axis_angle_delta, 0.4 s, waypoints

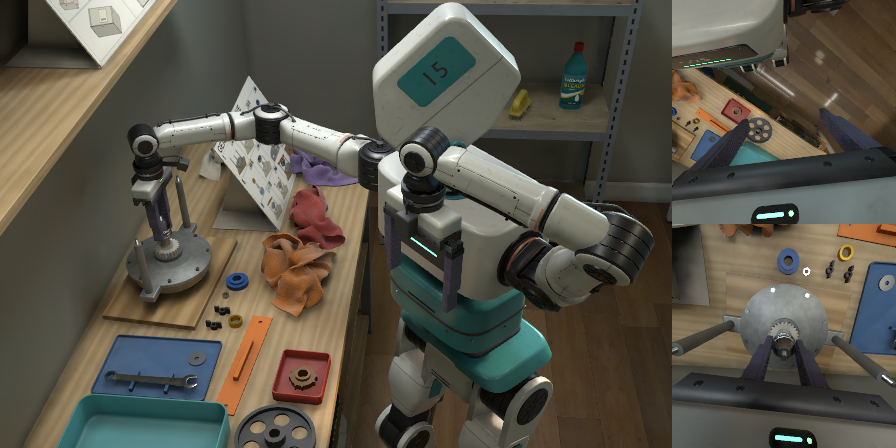R 416 -641 165, 0 0 -100, 75 66 0, 40. L 272 139 447, 0 0 -100, 0 100 0, 128. Base. Camera 951 866 1330, -46 -65 -61, -80 60 -4

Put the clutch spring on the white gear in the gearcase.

right position: -0.1 0.0 -3.5; rotation: 0.30 -0.91 -0.28 0.1; gripper: 3.6
left position: 0.0 0.0 0.0
base: 0.0 0.0 0.0
